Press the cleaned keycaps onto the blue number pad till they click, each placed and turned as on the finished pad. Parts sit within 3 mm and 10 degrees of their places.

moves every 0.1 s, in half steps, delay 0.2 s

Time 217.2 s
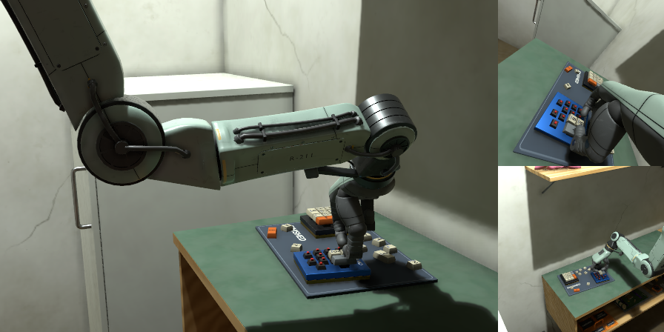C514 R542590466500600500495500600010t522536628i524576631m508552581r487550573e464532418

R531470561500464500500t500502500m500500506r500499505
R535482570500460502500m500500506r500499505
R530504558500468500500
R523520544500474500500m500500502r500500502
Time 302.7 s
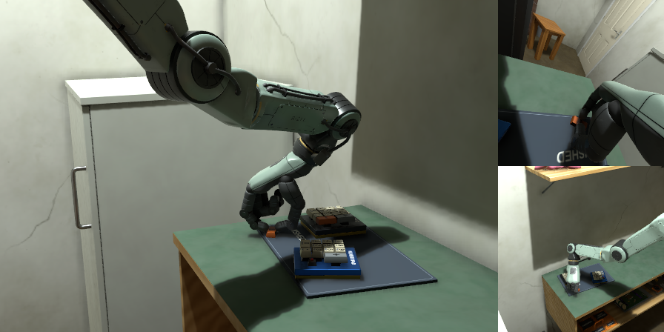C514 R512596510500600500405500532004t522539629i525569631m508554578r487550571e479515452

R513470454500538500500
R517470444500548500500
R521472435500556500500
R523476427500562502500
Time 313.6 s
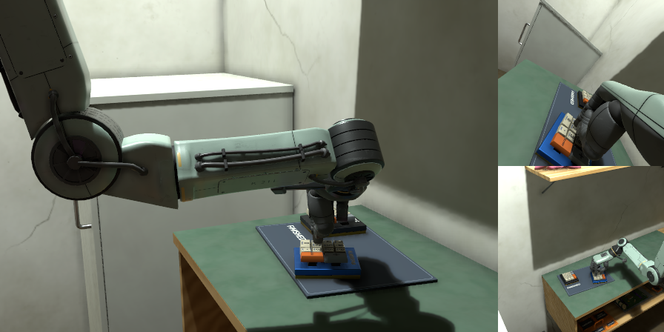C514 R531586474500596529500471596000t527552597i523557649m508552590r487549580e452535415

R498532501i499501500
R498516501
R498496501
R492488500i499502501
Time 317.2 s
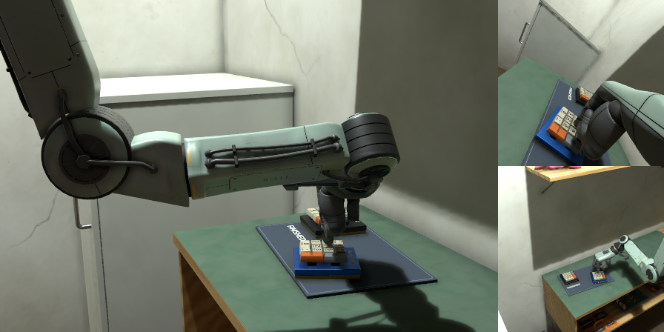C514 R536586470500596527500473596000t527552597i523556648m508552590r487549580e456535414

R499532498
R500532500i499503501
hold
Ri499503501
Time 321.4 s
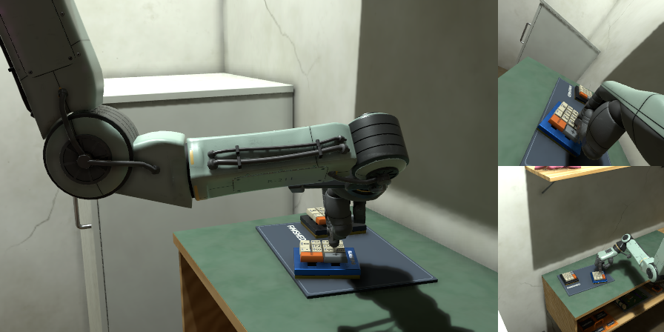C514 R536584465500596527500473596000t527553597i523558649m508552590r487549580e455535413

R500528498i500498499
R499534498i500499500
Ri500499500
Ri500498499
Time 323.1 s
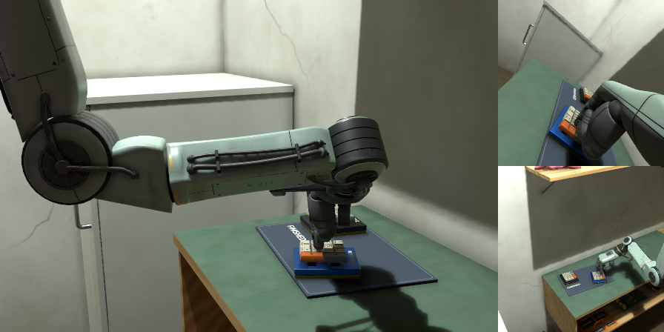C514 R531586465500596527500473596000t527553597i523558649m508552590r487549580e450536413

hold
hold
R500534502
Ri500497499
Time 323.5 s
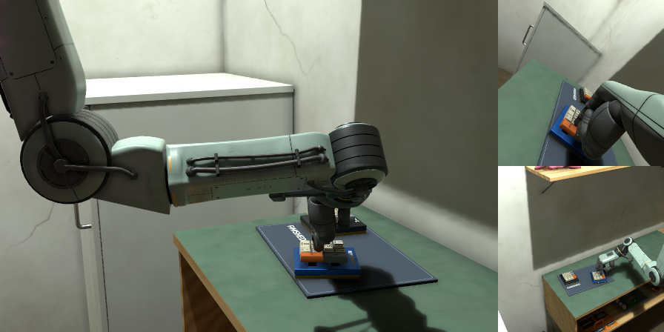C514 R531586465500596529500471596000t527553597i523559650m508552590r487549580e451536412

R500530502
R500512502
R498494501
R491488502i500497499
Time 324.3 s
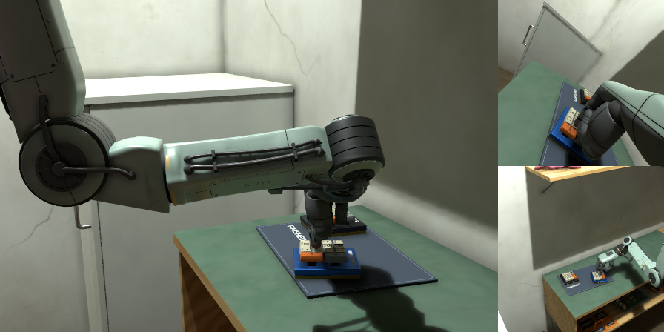C514 R528584465500596527500473596000t527553597i523557649m508552590r487549580e447537412

R498528500
R500526498
R498532500i500501500
R500534500
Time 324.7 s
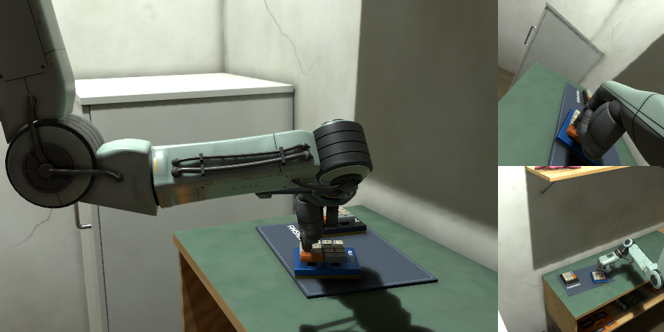C514 R526586465501596528500472596000t527552597i523557648m508552590r487549580e446537412

hold
Ri499501501
hold
R500530502i499503501
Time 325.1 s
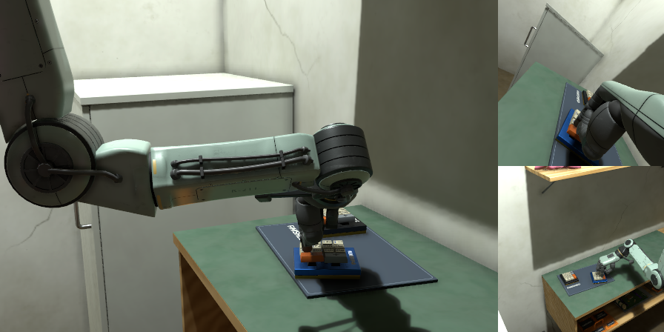C514 R526586465500596529500471596000t527552597i524556648m508552590r487549580e446537412

R500514502i499500500
R500496500i500501500
R504488493
R508486483i500501500
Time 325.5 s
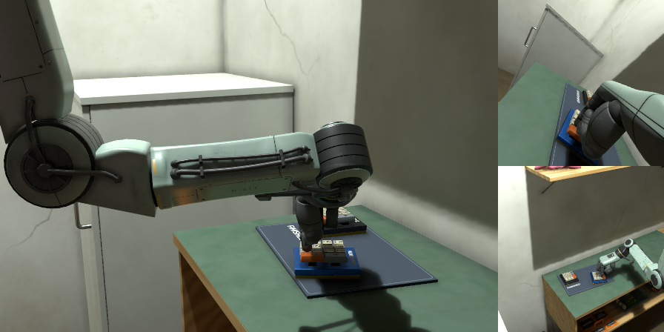C514 R526586465500596528500472596000t527553597i523558649m508552590r487549580e446537412

R509494478
R509506479
R507518487
R503528497
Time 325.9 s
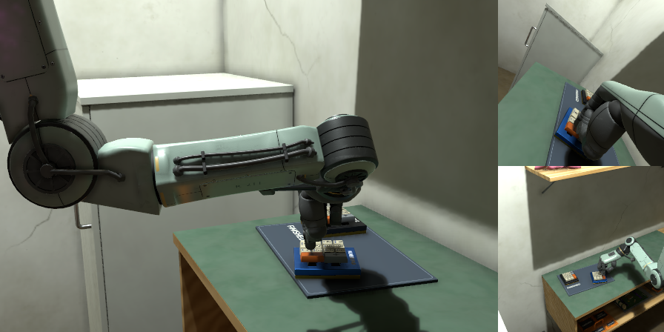C514 R528585461500596527500473596000t527552597i523557649m508552590r487549580e447537412

R500526500
R498530500
R500532500i499503501
hold
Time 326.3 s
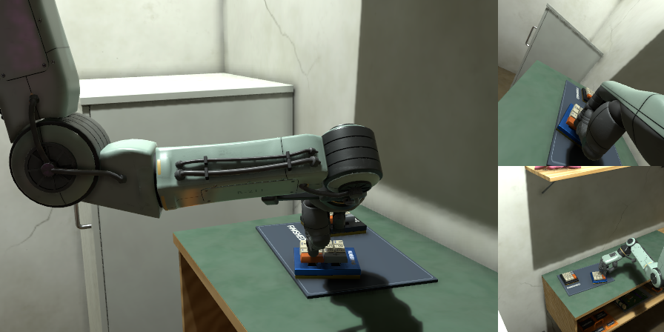C514 R528586460501596528500472596000t527552597i523557649m508552590r487549580e448536411

R500532502
hold
R499530504
R499514504
R500492502i500501500
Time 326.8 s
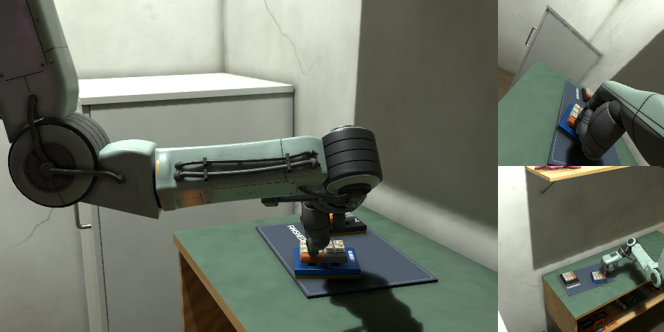C514 R528586460500596529500471596000t527552597i523558649m508552590r487549580e448536411

R500462500
R499432494i500501500
R495420485
R496420481
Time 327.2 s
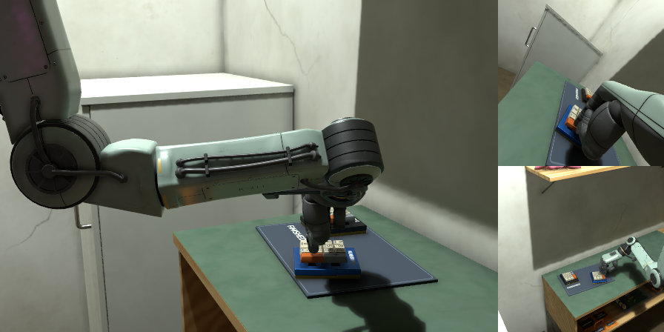C514 R528578460500596527500473596000t527552597i523557649m508552590r487549580e447537411

R499432479
R498446481
R499464487
R500480492
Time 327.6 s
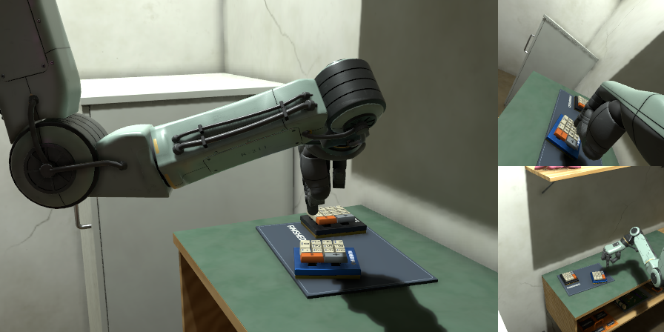C514 R527563455501596527500473596000t527552597i523557649m508552590r487549580e448536411

R499492496
hold
hold
hold
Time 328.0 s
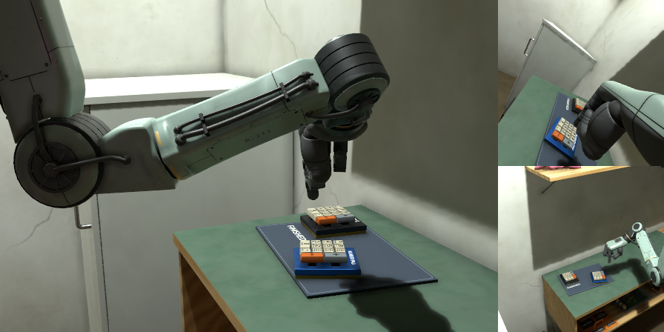C514 R527560454500596527500473596000t527552597i523557649m508552590r487549580e449536410

hold
Rt500501502i499505502m500500501
Rt499500518i498522505m499501513r500498506
Rt496481544i498543505m498514538r499501528
Rt494447548i503551501m498548554r497533558
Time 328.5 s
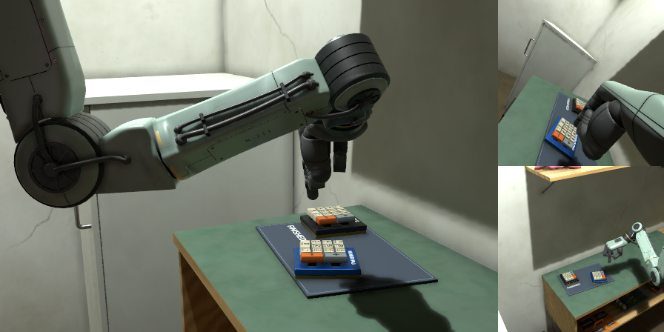C514 R527560454500596527500473596000t527553602i522563651m508552594r487548581e449536410

Rt494440530i504545496m498563543r497566557
Rt497456507i505529495m499550518r499565533
Rt499480498i503518496m500526502r500540506
Rm500514500r500519498
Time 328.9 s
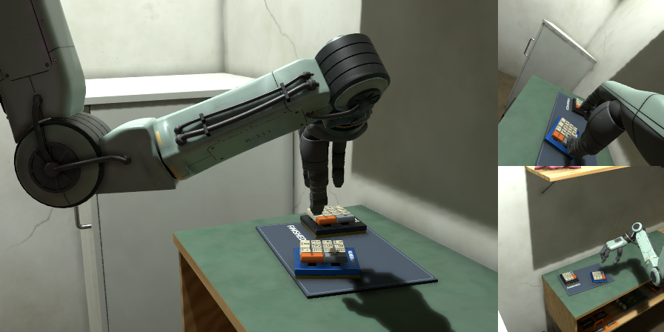C514 R527560454500596527500473596101t520494649i525616652m505612650r484605648e449536410

Rr500512498
Rr500507499
hold
hold
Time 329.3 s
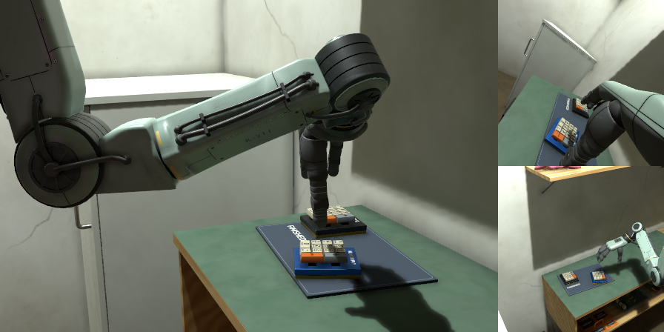C514 R527560454500596527500473596115t520488647i527624650m505626650r484626646e449536410

hold
hold
hold
hold
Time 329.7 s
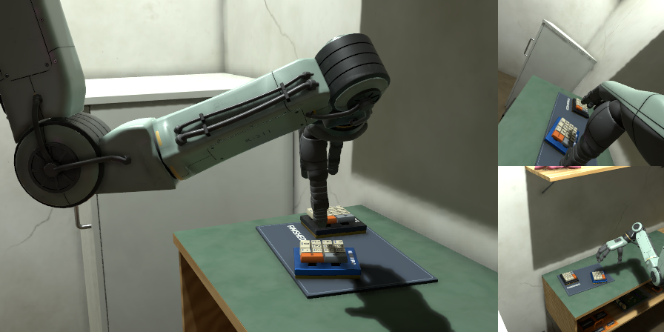C514 R527560454500596527500473596115t520487647i527624650m505626650r484626645e449536410

hold
hold
hold
hold
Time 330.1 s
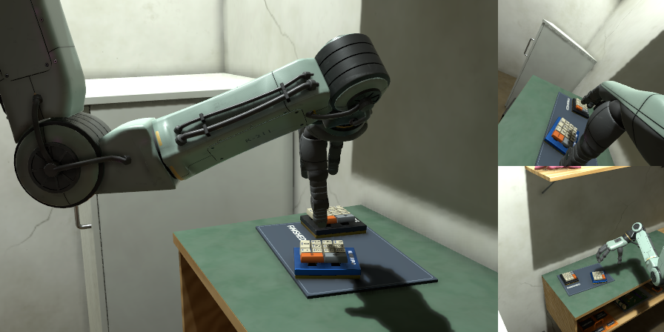C514 R527560454500596527500473596115t520487647i527624650m505626650r484626645e449536410

done
